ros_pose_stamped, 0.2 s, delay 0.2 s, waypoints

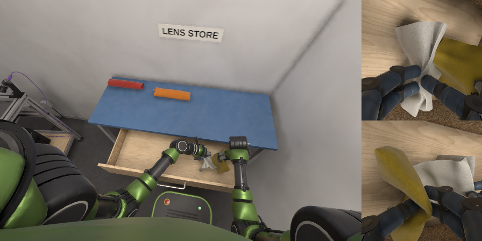R 401 -180 786, -8 38 -92, -20 90 39, 0, tips 0 -7 142, 12 9 144, -12 9 145. L 402 -76 776, 8 -35 -93, 20 -91 36, 0, tips 0 7 142, 12 -9 145, -12 -9 145. Base. Camera 99 11 1670, 51 9 -86, 17 -99 0
right_pose: {position: {x: 0.4009, y: -0.1802, z: 0.7857}, orientation: {x: 0.105, y: -0.975, z: -0.197, w: 0.019}}
right_gripper: {position: 0.0000}
right_thumb: {thumb_x: 0.0000, thumb_y: -0.0071, thumb_z: 0.1420}
right_index: {index_x: 0.0115, index_y: 0.0085, index_z: 0.1444}
right_middle: {middle_x: -0.0115, middle_y: 0.0091, middle_z: 0.1448}
left_pose: {position: {x: 0.4016, y: -0.0758, z: 0.7757}, orientation: {x: 0.978, y: 0.104, z: 0.023, w: 0.181}}
left_gripper: {position: 0.0000}
left_thumb: {thumb_x: 0.0000, thumb_y: 0.0073, thumb_z: 0.1417}
left_index: {index_x: 0.0115, index_y: -0.0092, index_z: 0.1446}
left_middle: {middle_x: -0.0115, middle_y: -0.0090, middle_z: 0.1447}
base: {forward: 0.0000, left: 0.0000, turn_left: 0.000}

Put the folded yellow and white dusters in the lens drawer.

right_pose: {position: {x: 0.3969, y: -0.1687, z: 0.7857}, orientation: {x: 0.105, y: -0.975, z: -0.196, w: 0.018}}
right_thumb: {thumb_x: 0.0000, thumb_y: 0.0026, thumb_z: 0.1372}
right_index: {index_x: 0.0115, index_y: -0.0013, index_z: 0.1403}
right_middle: {middle_x: -0.0115, middle_y: -0.0009, middle_z: 0.1405}
left_pose: {position: {x: 0.3991, y: -0.0610, z: 0.7657}, orientation: {x: 0.974, y: 0.104, z: 0.024, w: 0.199}}
left_thumb: {thumb_x: 0.0000, thumb_y: -0.0035, thumb_z: 0.1366}
left_index: {index_x: 0.0115, index_y: 0.0001, index_z: 0.1404}
left_middle: {middle_x: -0.0115, middle_y: 0.0008, middle_z: 0.1405}
base: {forward: 0.0002, left: 0.0006, turn_left: 0.000}
